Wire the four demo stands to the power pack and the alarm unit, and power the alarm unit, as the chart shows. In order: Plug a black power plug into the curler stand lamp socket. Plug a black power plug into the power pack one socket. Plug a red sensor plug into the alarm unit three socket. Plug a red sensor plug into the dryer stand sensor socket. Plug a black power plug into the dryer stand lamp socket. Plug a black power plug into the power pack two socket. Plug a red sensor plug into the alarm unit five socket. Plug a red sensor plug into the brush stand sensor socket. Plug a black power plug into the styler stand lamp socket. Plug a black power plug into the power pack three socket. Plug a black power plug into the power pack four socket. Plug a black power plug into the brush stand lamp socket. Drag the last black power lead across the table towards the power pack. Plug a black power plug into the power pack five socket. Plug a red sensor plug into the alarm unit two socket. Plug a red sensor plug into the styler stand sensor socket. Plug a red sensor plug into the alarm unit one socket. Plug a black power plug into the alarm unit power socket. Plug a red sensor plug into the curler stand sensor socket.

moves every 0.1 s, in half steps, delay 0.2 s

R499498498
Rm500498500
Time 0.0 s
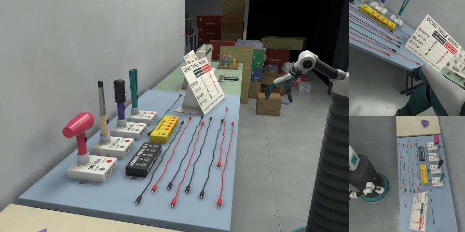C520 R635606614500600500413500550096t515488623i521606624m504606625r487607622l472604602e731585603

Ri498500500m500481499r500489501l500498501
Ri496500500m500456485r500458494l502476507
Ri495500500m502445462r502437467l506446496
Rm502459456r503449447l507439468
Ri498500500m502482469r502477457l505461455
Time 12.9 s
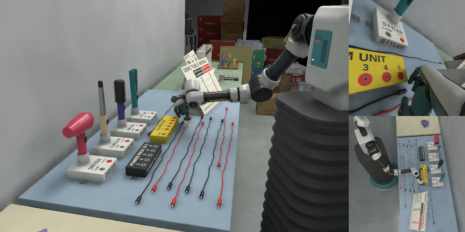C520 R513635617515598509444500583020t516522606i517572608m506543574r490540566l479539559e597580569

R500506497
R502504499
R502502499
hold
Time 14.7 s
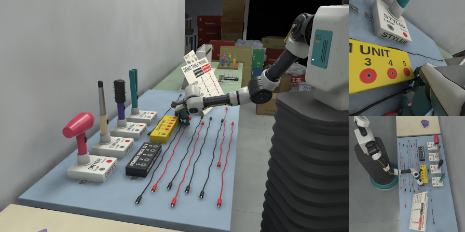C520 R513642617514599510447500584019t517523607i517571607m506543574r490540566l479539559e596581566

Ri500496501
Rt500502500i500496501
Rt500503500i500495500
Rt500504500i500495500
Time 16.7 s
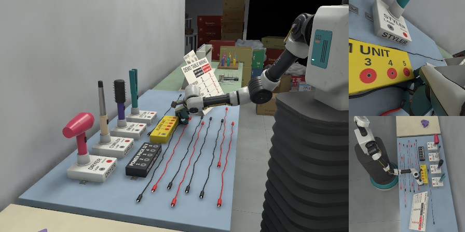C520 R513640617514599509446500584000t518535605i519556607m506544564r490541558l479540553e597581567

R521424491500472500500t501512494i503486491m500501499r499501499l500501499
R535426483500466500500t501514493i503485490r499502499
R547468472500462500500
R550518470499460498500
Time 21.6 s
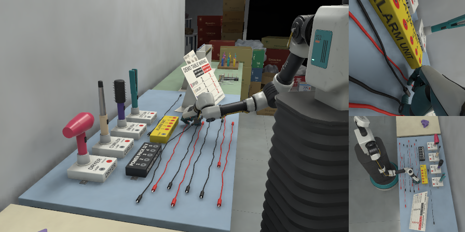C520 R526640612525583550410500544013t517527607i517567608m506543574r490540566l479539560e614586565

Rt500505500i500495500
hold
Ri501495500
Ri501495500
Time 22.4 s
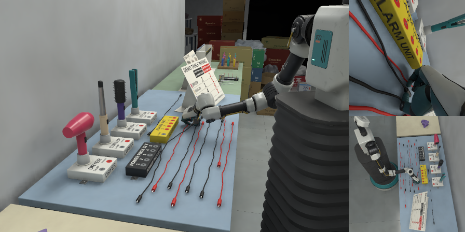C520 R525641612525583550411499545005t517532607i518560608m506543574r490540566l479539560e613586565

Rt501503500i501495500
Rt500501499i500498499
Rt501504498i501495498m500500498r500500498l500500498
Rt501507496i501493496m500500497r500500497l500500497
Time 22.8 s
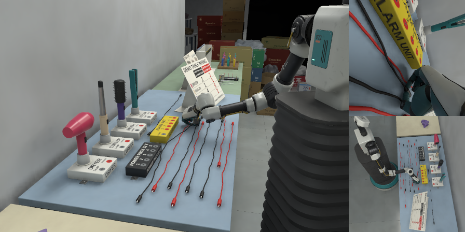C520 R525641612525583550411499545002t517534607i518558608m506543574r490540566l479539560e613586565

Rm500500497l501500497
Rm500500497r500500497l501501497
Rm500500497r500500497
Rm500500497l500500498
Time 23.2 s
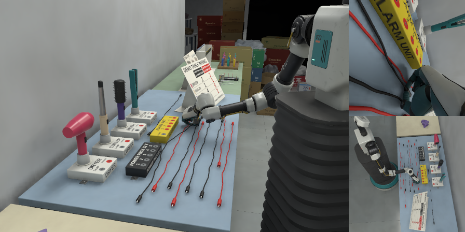C520 R525641612525583550411499545001t517534606i518558608m507543570r490540562l479540556e613586565

Rm500500497r500500497l500500498
hold
R502494499t501511494i502489494m500500497r500501497l500501498
R502480499500500500500t502514492i503486492m500500497l500501498
R500462500500502503500t502513493i503487493
R499446498497506510500t501508496i502491496m500501498r500501498l500501498
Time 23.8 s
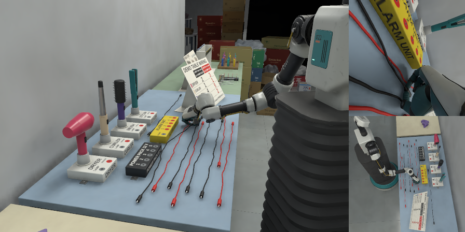C520 R526641612525583550411500545001t517534606i518557608m507543566r490540558l479540553e614586565

R499436498493512518500t501507497i502493497
R498428501490518523500m500501499r499501499
R495424504488520527500i501493496r499502500
R494426502489522528500
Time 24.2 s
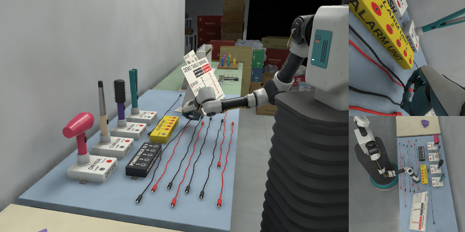C520 R525631612521586547413495549002t517534607i519557608m507544563r490542556l478542551e616583571

R494432502489522528500
R491436502489522528500
R491450502490516523500
R494474499
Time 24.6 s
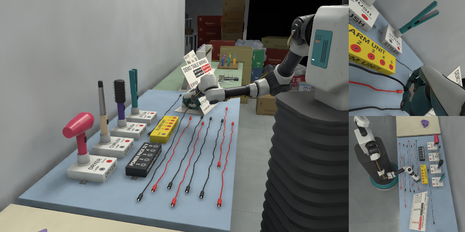C520 R524615612508593536425481564002t517534607i519557608m507545563r490543556l478542551e619573583

hold
hold
hold
hold
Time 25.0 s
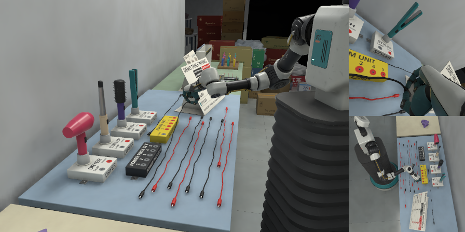C520 R522611613502595532430478568002t517534607i519557608m507545563r490543556l478542551e620571586

hold
B502503504
B506511517
B512522534
B517532549
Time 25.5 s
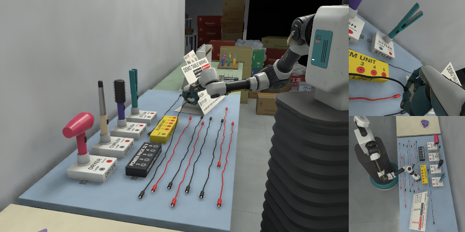C520 R521611611502595532430478568002t517534607i519557608m507545563r490543556l478542551e619571585

B521540561
B522544566
B521543564
B519539559
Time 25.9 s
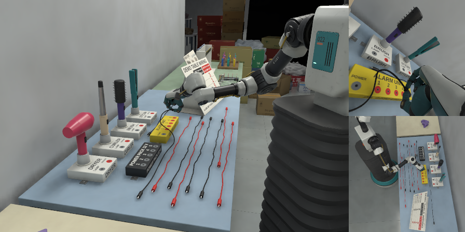C520 R496611576497595532420478556002t518534607i519557608m507545563r490543556l478542551e600571569

B516531548
B511520532
B505508514
hold
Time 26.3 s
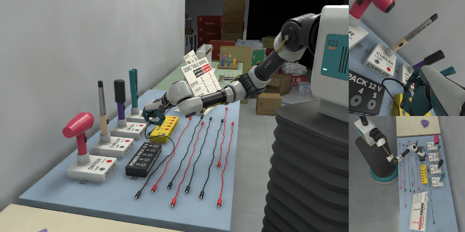C520 R477611535492594532412478542002t518534607i519557608m507545563r490543556l478542551e578570543

hold
hold
hold
R502492489
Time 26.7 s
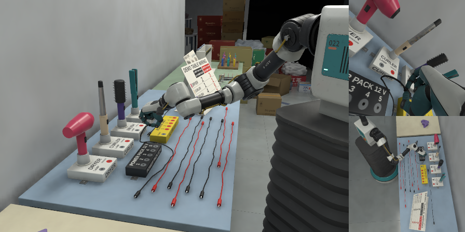C520 R476612536492595531412478542002t518534607i519557608m507545563r490543556l478542551e577570542

hold
hold
hold
hold
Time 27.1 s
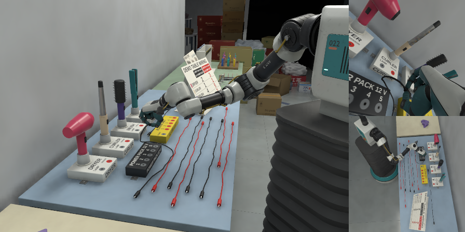C520 R476611535491595532412478541002t518534607i519557608m507545563r490543556l478542551e577571542

hold
hold
R485482494496504505500
R470472493490510510500
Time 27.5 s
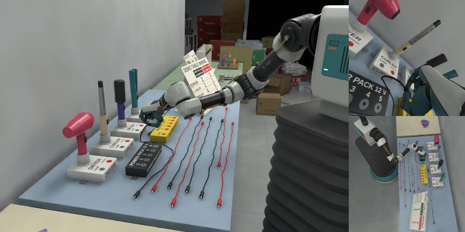C520 R476611535491595531412478542002t518534607i519557608m507545563r490543556l478542551e577570542

R464478492485516516500
R467494493481520522500
R470504493480520523500
R471504495479520526500
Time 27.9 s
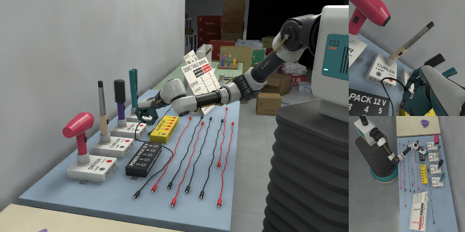C520 R470608534486596525418475551002t518534607i519557608m507545563r490543556l478542551e574571540

R474504495479522526500
R475504494478522524500
R477504493480520523500
R478506494481520525500
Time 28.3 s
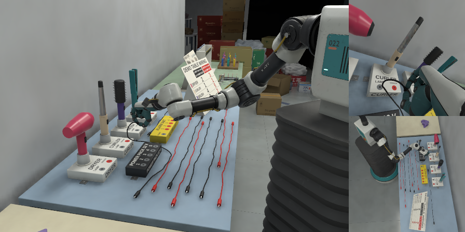C520 R464609533472595513432470567002t518534607i519557608m507545563r490543556l478542551e572575535

R478506494481522525500
R478506494478522524500
R477504493478520524500
R478506494478520524500
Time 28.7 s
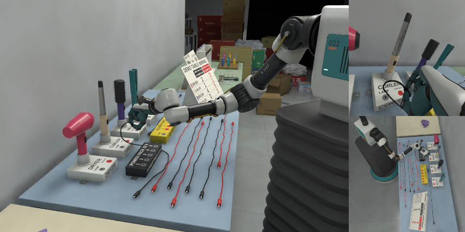C520 R458611531457590505448471580002t518534607i519557608m507545563r490543556l478542551e571578529

R477506493479522526500
R477508493481522525500
R477510493480522523500
R477512493478522524500
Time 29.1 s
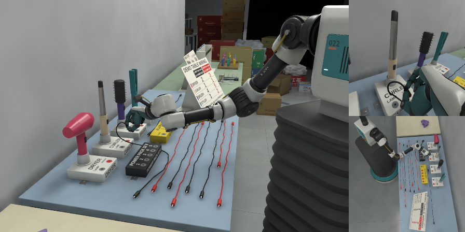C520 R452613530441580499468478592002t518534607i519557608m507545563r490543556l478542551e568582522

R481516495478522524500
R482522493478520524500
R486530495479520526500
R492536496480520523500
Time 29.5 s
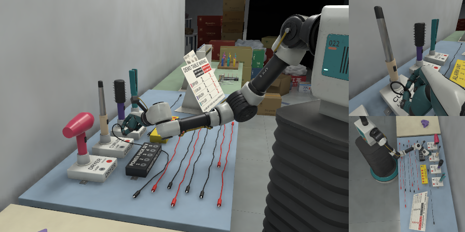C520 R447616529429570497484488598002t518534607i519557608m507545563r490543556l478542551e565583516

R498534497486514515500
R502528499
R503516498498502501500
hold
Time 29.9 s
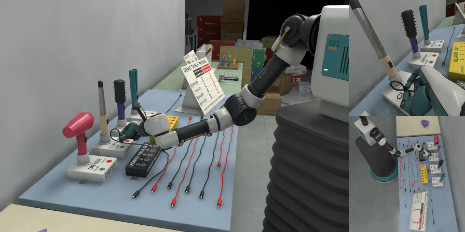C520 R445623528420560498496498600002t518534607i519557608m507545563r490543556l478542551e563584510

hold
hold
hold
hold
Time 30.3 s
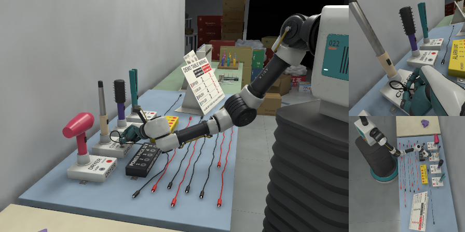C520 R445625528420560499497498600002t518534607i519557608m507545563r490543556l478542551e563585509

R501494502
hold
Rt502507496i501494497
hold
hold
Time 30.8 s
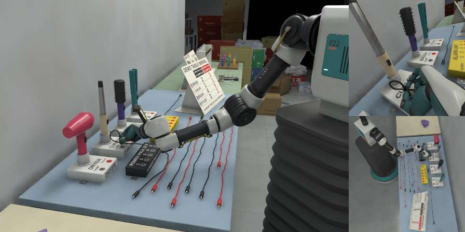C520 R445624529420560499497498600002t518534607i519557608m507545563r490543556l478542551e563585509

hold
R503500498
R503506498t501508496i501493496
R503508498
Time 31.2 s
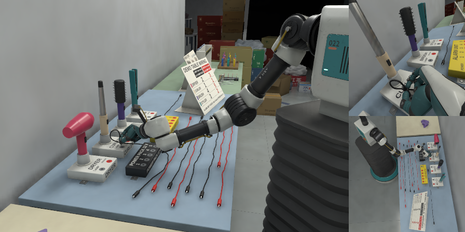C520 R445625529420560499497498600002t518534607i519557608m507545563r490543556l478542551e563585509

R503506498
R503504500
R503504500
R503506500t501510495i501492496
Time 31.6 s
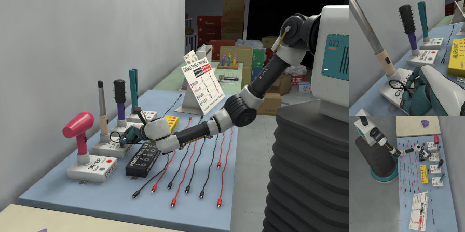C520 R445626528420560498497498600002t519534607i519557608m507545563r490543556l478542551e563585508

Rt500511494i501490495
Rt500513493i501489494
Rt500514492i502487492
R504500499t500516491i503486491
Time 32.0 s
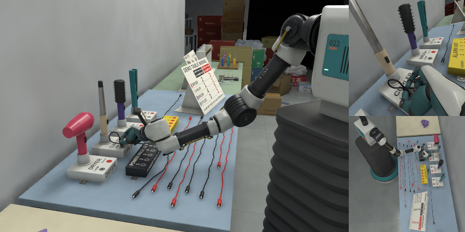C520 R445627529420560498497498600002t520534607i519557608m507545563r490543556l478542551e562585508

Rt500516490i503485490
hold
Rt500518489i503484489
R504502499t500519488i503483488
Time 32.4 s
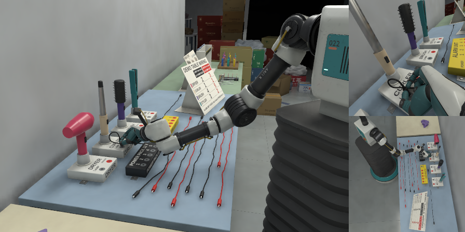C520 R445627529420560498497498600001t520535607i519557608m507545563r490543556l478542551e563585508

R506506498i503482488
R508510497
R509516496
hold
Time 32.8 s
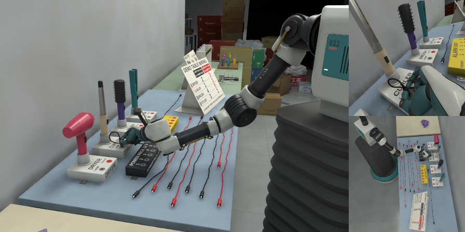C520 R445628529420560499497498600001t520535607i519557608m507545563r490543556l478542551e563585508

hold
hold
hold
R508516497t499521486i504480485
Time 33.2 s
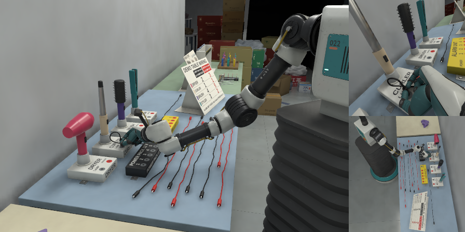C520 R446628528420559499497498600001t521535607i519557608m507545563r490543556l478542551e563585508

R508522497t499523484i505478483
R509528496
R508530497t499524483
R508526497t500524483
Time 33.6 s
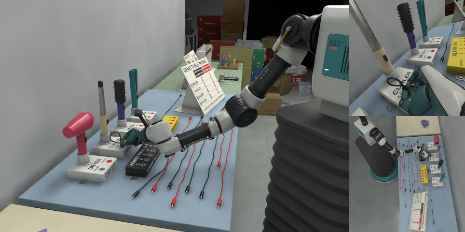C520 R446629528419559499497498600001t521535607i519557608m507545563r490543556l478542551e563585507

hold
R505516496
hold
hold
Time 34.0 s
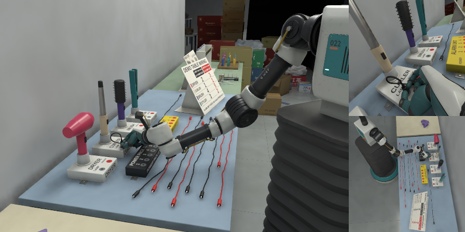C520 R447631528419559499497498600001t521535607i519557607m507545563r490543556l478542551e563585507

R503506498
R502496499t500519488i504483489
Rt499507497i501493497
R503496498t500499500i500501500
Rt501497500i500503500
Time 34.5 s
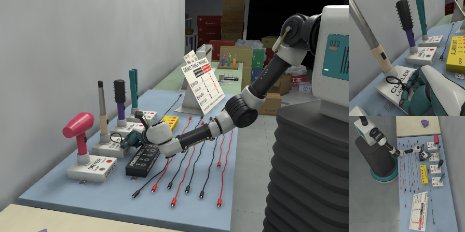C520 R447631528420560498497498600001t521535607i519557608m507545563r490543556l478542551e563585507

R506494498t501494500i500506500
R507484500t498493501i499508500m500499505r500498503l500498504
R510472500t497497500i499505500m500498507r500499503
R512456499501498494500m500499508r500498506l501498506
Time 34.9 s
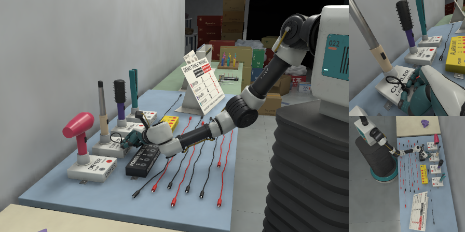C520 R447630528420560498497498600007t522530607i518561608m507545563r490543556l478542551e564586508

R515442496500496487500t498501499m500500506r500499503l501500503
R514428489503490480500m500501504r500500502l501500502
R515424481505484474500r500500502l500500502
R516420468507480470500
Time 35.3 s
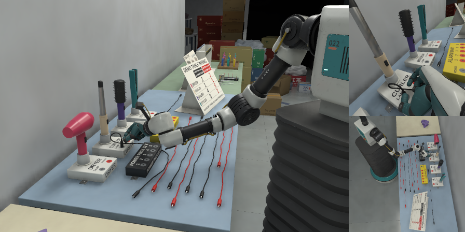C520 R450619528425566496493498600010t518529607i518564608m507543573r490541562l479539556e567585514

R517426457507478470500t499497500i500503500r500500502l500500502
R517434447507476470500m500500501r500500502
R519442435508474471500l501500501
R521454421507470480500r500499501
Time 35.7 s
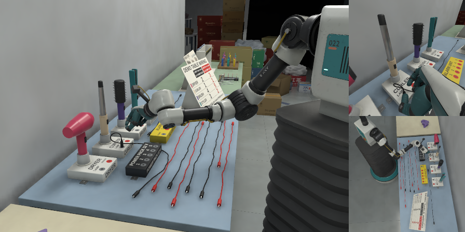C520 R454605519442581489477496597014t517527607i518567608m507544574r490541564l478539559e565582518

R524466406504468489500r500499501
R527480399504466495500
R527492394502464499500
R526506395501462502500
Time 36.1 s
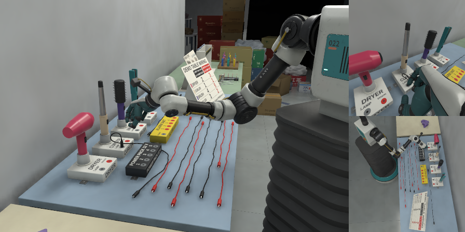C520 R460599501454587481455496589015t517526607i518567608m507544574r490540566l479539559e566586510

R526520395498462501500
R525534401498464501500
R525548403497464500500
R522564413499464498500
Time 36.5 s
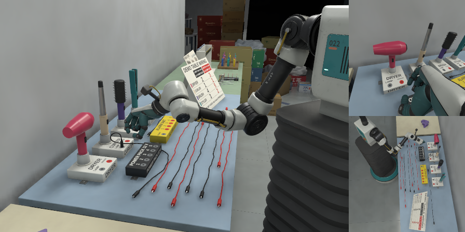C520 R465603479460587470433495575015t517526607i518567608m507544574r490540566l479539559e573592498

R518572424496466498500
R516586438496468498500
R511592452496472495500
R507590467498476494500
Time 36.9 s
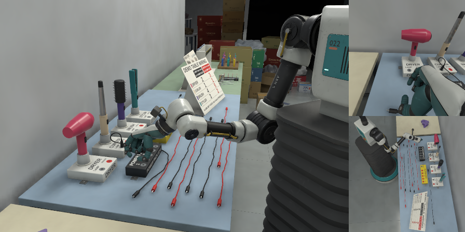C520 R469618462470587460417497556015t517526607i518567608m507544574r490540566l479539559e580595490

R504580482499480496500
R504562492500488497500
R503538498
R502518499
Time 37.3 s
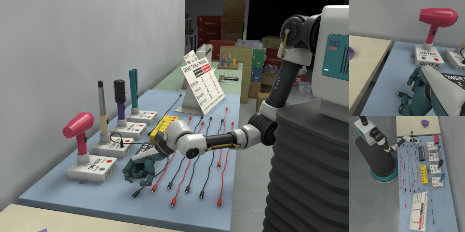C520 R470635457480587456410501544015t517526607i518567608m507544574r490540566l479539559e581595488

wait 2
R502496499
hold
R502502499501498502500
R500512500501494502500
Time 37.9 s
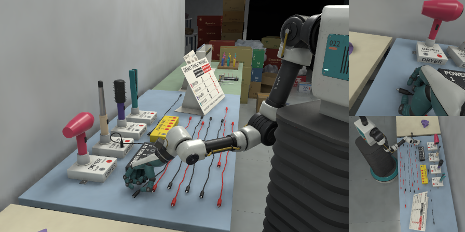C520 R470638457480587456410501544015t517526607i518567608m507544574r490540566l479539559e581595488

R498520501501494502500
R498516501
R503510500
hold
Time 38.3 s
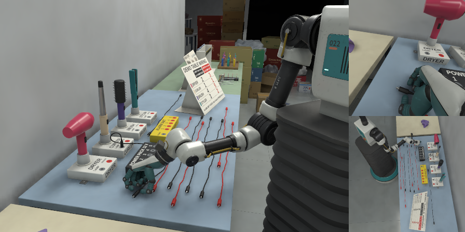C520 R470641457480588456409500541015t517526607i518567608m507544574r490540566l479539559e580595488

hold
R502502499t499505500i500495500
hold
Ri500495500
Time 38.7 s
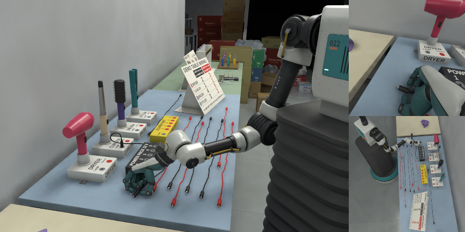C520 R470642457480587456409499541014t518527606i518567608m507544574r490540566l479539559e580595488

Rt500502500i501495500
Ri501495500
Rt500502500i501495500
Rt499503500i500495500
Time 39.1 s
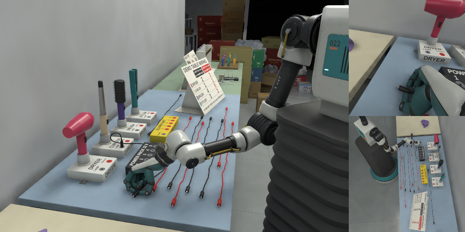C520 R470642457480587456409499541007t518531606i518562608m507544574r490540566l479539559e580595488

Rt499504500i500495500
Rt500501500i500499500
Rt500504499i501496498m500500498r500500499l500500499
Rt500507497i501493496m500500497r500500497l500500497
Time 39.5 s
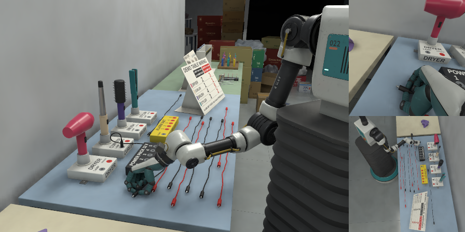C520 R470642457480587456409499541002t518533606i518557608m507544574r490540566l479539559e580595488

Rm500500497l501500497
Rt500507497m500500497r500500497
Ri501493497m500500497r500500497l501501498
Rm500500497l500500498
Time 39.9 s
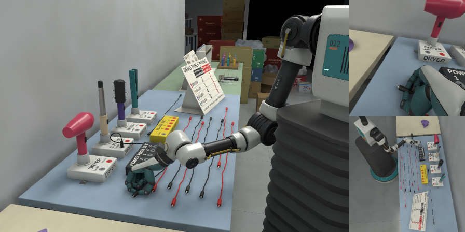C520 R470642457480587456409499541001t518534606i519556608m507544572r490540563l479539557e580595488

Rm500500497r500500497l500500498
Rm500500497r500501497l500500498
hold
R502494499t501511495i502490494m500500497r500501498l500501498
